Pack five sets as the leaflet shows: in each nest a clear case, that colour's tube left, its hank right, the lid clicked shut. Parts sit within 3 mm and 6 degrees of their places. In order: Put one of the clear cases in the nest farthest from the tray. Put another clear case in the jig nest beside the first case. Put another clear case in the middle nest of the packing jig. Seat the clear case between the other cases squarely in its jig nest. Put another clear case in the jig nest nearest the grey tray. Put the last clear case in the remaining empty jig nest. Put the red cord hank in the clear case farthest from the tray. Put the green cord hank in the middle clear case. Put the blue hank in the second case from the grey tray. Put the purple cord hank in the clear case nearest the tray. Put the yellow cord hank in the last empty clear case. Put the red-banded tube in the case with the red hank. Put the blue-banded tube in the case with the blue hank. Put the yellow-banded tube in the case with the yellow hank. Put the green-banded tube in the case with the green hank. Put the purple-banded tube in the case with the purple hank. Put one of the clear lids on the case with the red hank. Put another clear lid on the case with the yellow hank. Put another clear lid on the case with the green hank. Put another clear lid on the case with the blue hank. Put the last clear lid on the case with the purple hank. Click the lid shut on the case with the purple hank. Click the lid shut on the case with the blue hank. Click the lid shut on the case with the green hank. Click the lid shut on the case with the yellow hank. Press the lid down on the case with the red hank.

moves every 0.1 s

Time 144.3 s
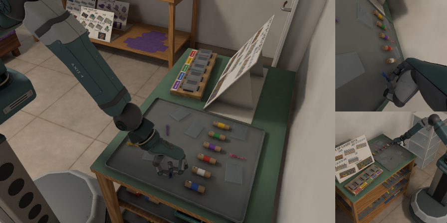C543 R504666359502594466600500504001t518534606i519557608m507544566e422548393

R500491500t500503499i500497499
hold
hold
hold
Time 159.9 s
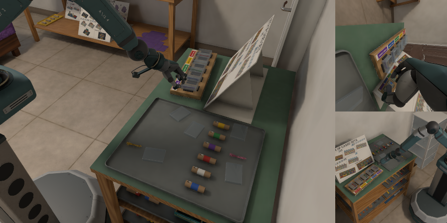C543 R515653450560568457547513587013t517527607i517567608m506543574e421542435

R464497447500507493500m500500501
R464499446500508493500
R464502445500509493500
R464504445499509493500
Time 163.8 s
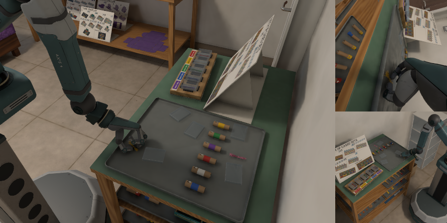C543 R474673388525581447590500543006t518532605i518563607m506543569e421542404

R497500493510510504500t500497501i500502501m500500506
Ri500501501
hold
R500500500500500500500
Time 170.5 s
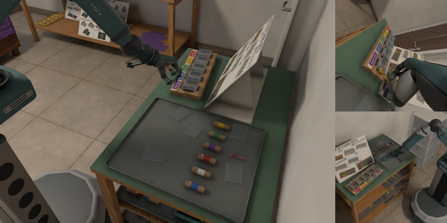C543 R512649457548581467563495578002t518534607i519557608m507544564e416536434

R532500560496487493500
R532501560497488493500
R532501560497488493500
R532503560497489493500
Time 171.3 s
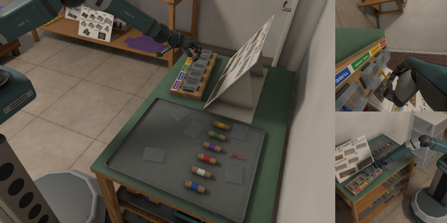C543 R540650504569568478536494593002t518534607i519557608m507544564e428563453

R523509543499494496500
R515507530500496497500
R509505518500498498500
R504503509
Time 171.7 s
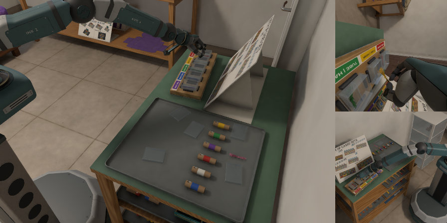C543 R546653514572566480531494595002t518534607i519557608m507544564e431578458

R502502505
R501501503
R501500502500500499500
hold
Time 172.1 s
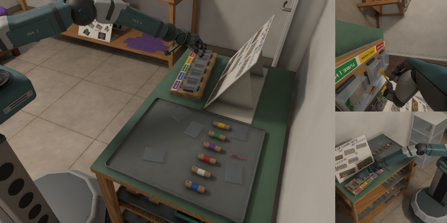C543 R546653516573566481531494595002t518534607i519557608m507544564e431580459

hold
R499500500500500500500
hold
R500500500
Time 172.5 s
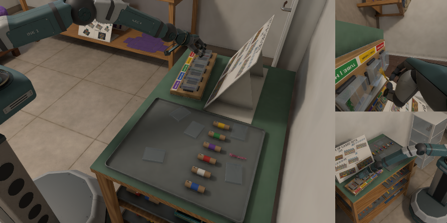C543 R546653516573566481531494595002t518534607i519557608m507544564e431580459

hold
R500502500
R500506500502501499500
R499511500503501498500
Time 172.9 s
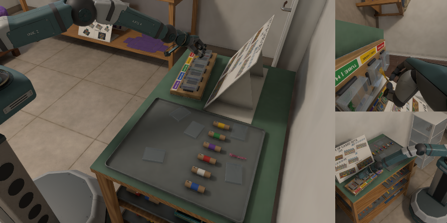C543 R546655516573565481531492595002t518534607i519557608m507544564e431581459

R499513500
R499512501501500499500
R498510501
R498508501
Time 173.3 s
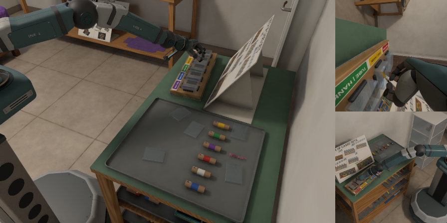C543 R546659516574565482531490595002t518534607i519557608m507544564e432583459

hold
hold
hold
Rt501505498i500496498
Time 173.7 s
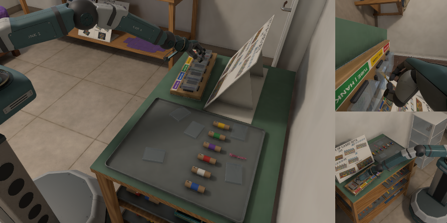C543 R546660516574565482531490594002t517534607i519557608m507544564e432584459

R498501500t500501500i500499500
Rt500498500i500502500
Rt500496500i500504500
Rt500493500i499508500m500500501
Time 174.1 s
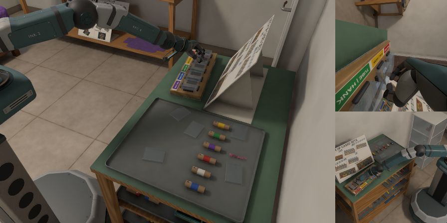C543 R545660516574565482531490595006t517532607i519560608m507544564e432584460

Rt500495501i499507500m500499505
Rt500497500m500499507
Rm500499507
Rt500500499m500500505
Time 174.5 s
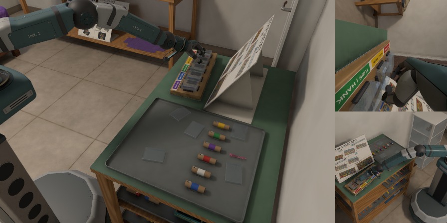C543 R545660516574565482531490595012t517528607i518566608m507543571e432584460

Rm500500504
R499497501
R499489501
R499481500
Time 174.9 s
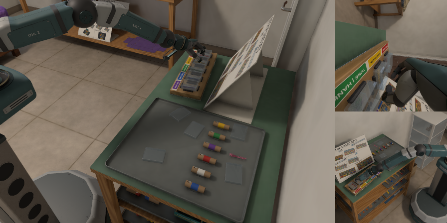C543 R545657516574565482531490595012t517528606i518566608m507543574e431582459

R500478500
R500482500
R500490500
hold
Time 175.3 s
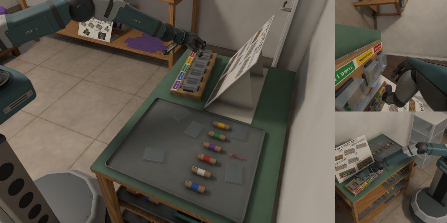C543 R545651516574565482531490595012t517528606i518566608m507543574e431577459

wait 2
Rt507503502i499506503m500500502
Rt529518502i499522510m499503520
Rt544536493i501555503m497538549
Rt540551479i504562491m497591537
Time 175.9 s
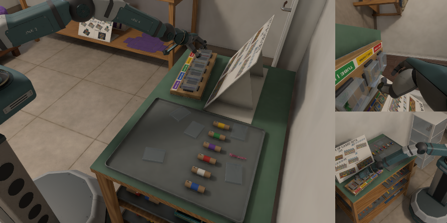C543 R545651516574565482531490595012t546543609i516592618m505548601e431577459

Rt516555468i508550480m499600507
Rt495543471i509524484
Rt491524482i506509492
Ri503501499m501501498
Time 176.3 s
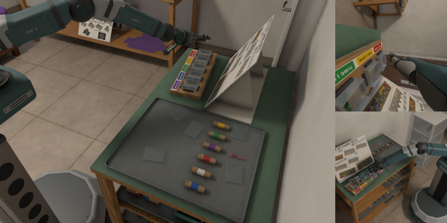C543 R545651516574565482531490595030t562600575i526642599m504647609e431577459

Rt495497506i502491509m501464517
Rt491488515i503484514m501412505
Rt483481518i502475518m501401461
Rt476481513i501480513m501437441
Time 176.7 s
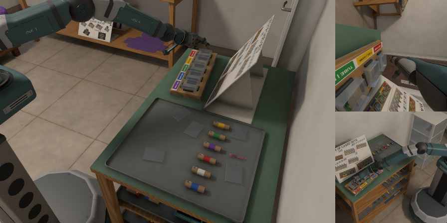C543 R545651516574565482531490595000t551591588i529626613m505559612e431577459

Rt482491505i500486508m500480456
Rt491495502i500492504
Rt499497501m500500493
R500499500t500496502
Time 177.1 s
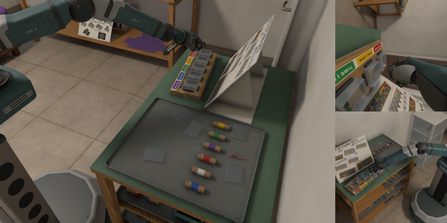C543 R545651516574565482531490595000t533581594i529611621m505539567e431577459

R498495496502502503500t500497501
R495489490503504506500t500499500
R493486484506508511500t499500499
R492488480509511515500
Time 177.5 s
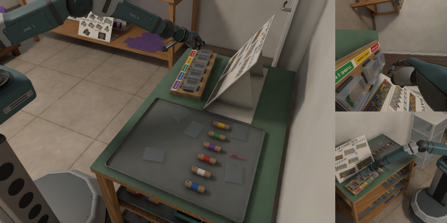C543 R543648513568571482537489592000t533578595i529610622m505540564e430571457

R492491479510514519500
R491493478510516520500
R491496478511517520500
R492498478510518519500
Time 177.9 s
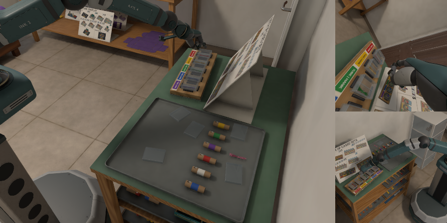C543 R538646504542589482559489580000t532578594i529610622m505540564e429565453

R492501478510519519500
R492502478509520519500
R492504477509520518500
R492506477508521517500
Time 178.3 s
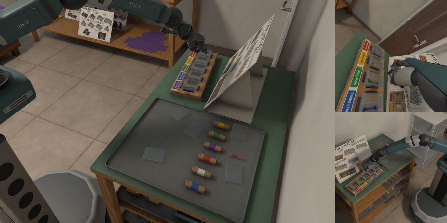C543 R534647495513598487581498559000t532578594i529610622m505540564e430564450

R491510478507520516500
R492513479505518514500
R494514484504513510500
R496513489502508505500
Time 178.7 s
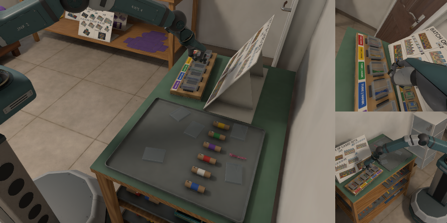C543 R530652488491599495592510538000t532578594i529610622m505540564e432565447

R497510494501504502500
R498506496500501501500
R499503498
hold
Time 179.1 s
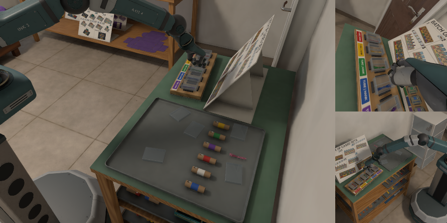C543 R529655486489599496593512535000t532578594i529610622m505540564e432565446

R500501500500500500500
hold
hold
hold
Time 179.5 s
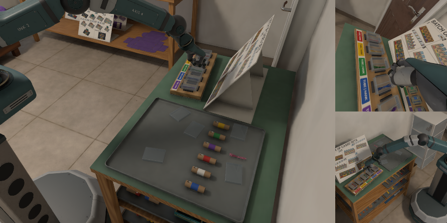C543 R529655486489599496593512535000t532578594i529610622m505540564e432566446

R495494489500502500500
R490490476500504500500
R484489460500506500500
R480493449500507500500
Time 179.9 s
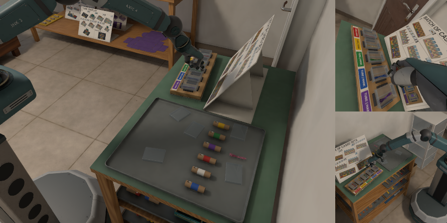C543 R524652474489599497595512529000t532578594i529610622m505540564e430557442

R478500446500507501500
R480505450500507501500
R486508464500505501500
R492508478500503501500
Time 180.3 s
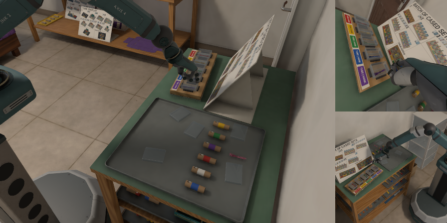C543 R517654457488599498597512520000t532578594i529610622m505540564e426547434

R496506489
R498503493500501500500
hold
R500501498
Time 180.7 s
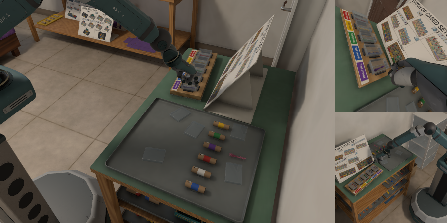C543 R516655455488599498597512519000t532578594i529610622m505540564e425547433

hold
hold
hold
R494500504500499500500
R488501508500498500500
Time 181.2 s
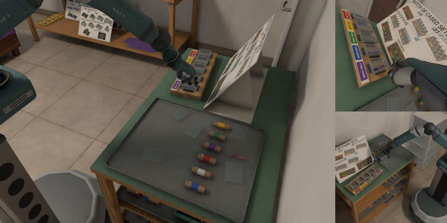C543 R516656455488599498597512519000t532578594i529610622m505540564e425546433

R484501510500497500500
R483502510500497500500
R484503510500497500500
R485505510
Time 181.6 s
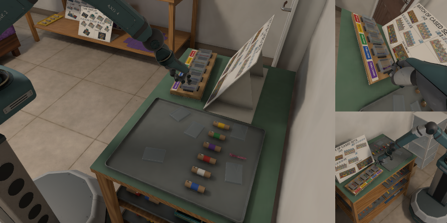C543 R509656459489599497597512523000t532578594i529610622m505540564e423543434

R490508507500499500500
R494512504500499501500
R498511502
R500506501
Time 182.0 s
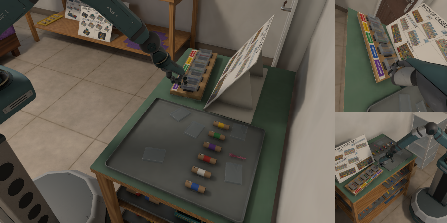C543 R506660461488599497596513525000t532578594i529610622m505540564e423544436

R500503500
hold
R500501501
Ri499499500
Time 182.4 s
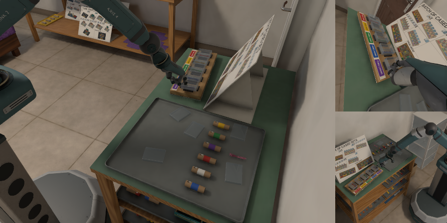C543 R506661461488599497596512525000t532578594i529611622m505540564e423545436

R501501501
R501501501i500500499
R501501502
R501501502500499500500
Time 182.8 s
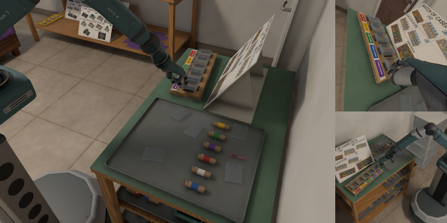C543 R507661462488599497596512525000t532578594i528610621m505540564e423545436

Ri500499500
R501501501i500498501
hold
hold
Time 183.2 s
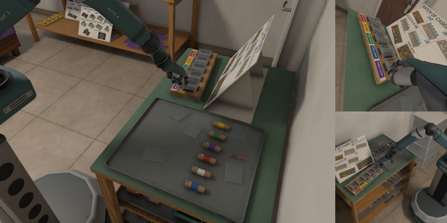C543 R507661462489599497596511525000t532578594i528609621m505540564e424545436

hold
R500501499
R499501498i501499501
hold
R500501498500500501500i501500500
R500501498
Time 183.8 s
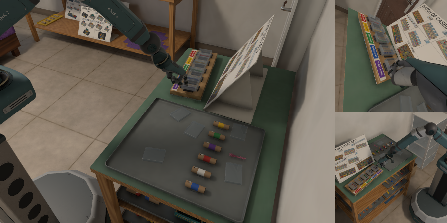C543 R507661462489599497596512525000t532578594i529610621m505540564e423545436

R500501497
hold
Ri499499501
R500500499
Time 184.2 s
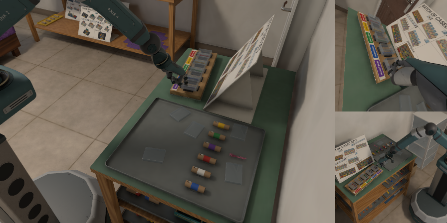C543 R507661461489599497596512525000t532578594i530610621m505540564e423545436

R500499499
R500497499i499499500
R501492498500501500500
R503488498i499500500
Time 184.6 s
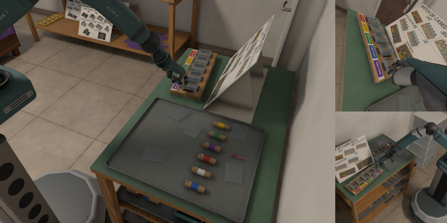C543 R507659461488599497596512524000t532578594i529609622m505540564e423544436

R507488495500501500500i500501500
R512492492500502500500
R515495489500503500500
R516497489500503500500
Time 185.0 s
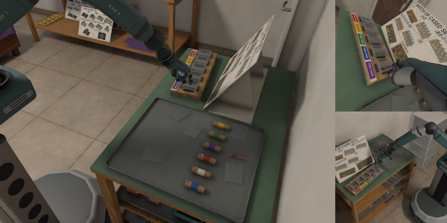C543 R512656457488599497597512522000t532578594i529610622m505540564e423544434

R514498491
R511499493500501500500
R507499494500501500500
R504500496
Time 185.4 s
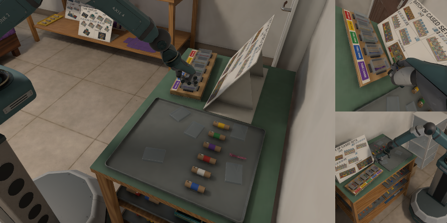C543 R516655455488599497597512520000t532578594i529610622m505540564e425546433

R503500498
hold
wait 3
Rt500498503i499500500
Rt499484516i496499501m500501502
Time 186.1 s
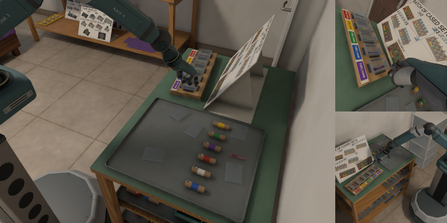C543 R516655455488599497597512520000t532578595i529610622m505540564e426547433

Rt494455531i491497502m500501505
Rt489429528i490496502m501502507
Rt486430513i492496501m501501506
Rt488452499i495497501m501502505
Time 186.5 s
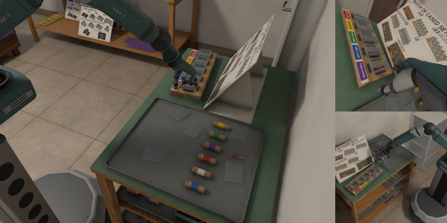C543 R516655455488599497597512520047t523513628i518607624m506542571e426547433

Rt493475495m500502504
Ri499500500
hold
R500499499t499507501i499496501
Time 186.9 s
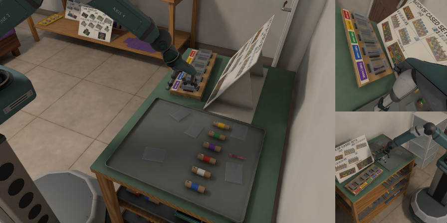C543 R516655455488599497597512520071t516488623i516606624m506544574e426547433

R502496491500502500500t499511501i499484501
R504491480501505500500t500514501
R507489465502509499500t500508501i500491501m500500499
R510490453502511498500t500502500i501498500m500500499
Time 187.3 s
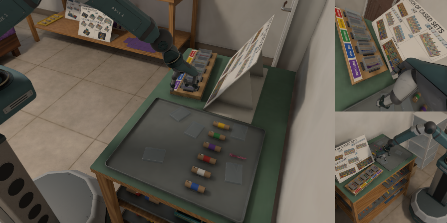C543 R518653447488599499598512513050t515502625i515590625m506544574e425545429

R512492444502514497500t500506500i501491500
R513495439503515497500t501519500i502479499m500500497
R513498437503516497500t500501500i500499500m500500501
R513500436503516496500i499509500
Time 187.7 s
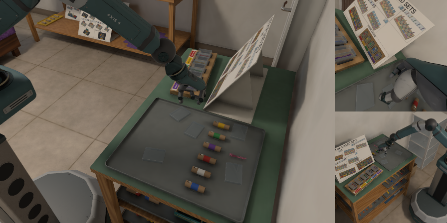C543 R523650424493600505599508493032t516513625i516576625m506544572e426545419

R512502436503515496500m500500502
R512504436503515496500
R512507437502515496500
R512510438502514496500
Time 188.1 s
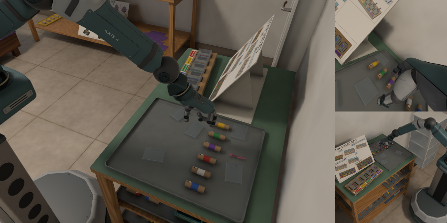C543 R529652399500599511596503472047t515504625i515589625m506544574e428549409

R510513445502512497500
R508515453501510497500
R506513468500506498500
R503510481500503499500
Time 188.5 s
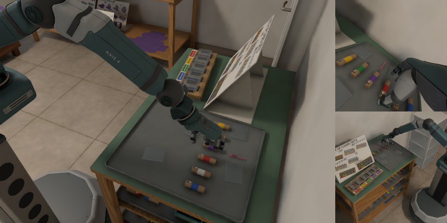C543 R533657381505599513591501459047t515504625i515589625m506544574e431557401

R501506490
R501504494500501499500
hold
hold
